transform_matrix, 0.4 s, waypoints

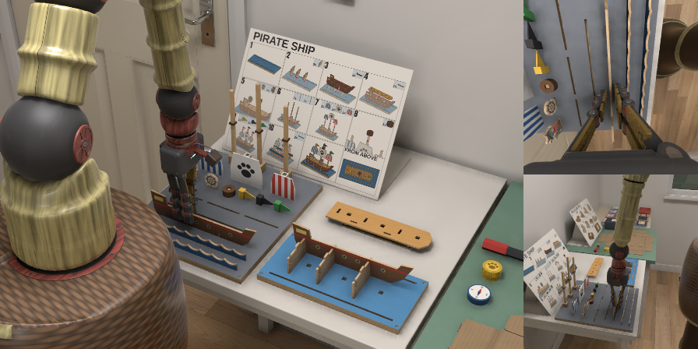R 452 196 40, -1 0 -100, -98 -20 1, 16. Base. Camera -508 -922 1207, 59 55 -59, 67 -74 -2
matrix: 0.200 -0.980 -0.007 0.452 -0.980 -0.200 -0.003 0.196 0.002 0.008 -1.000 0.040; gripper: 0.016
base: 0.000 0.000 0.000

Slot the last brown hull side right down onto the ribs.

matrix: 0.200 -0.980 -0.004 0.451 -0.980 -0.200 0.000 0.196 -0.001 0.004 -1.000 0.036
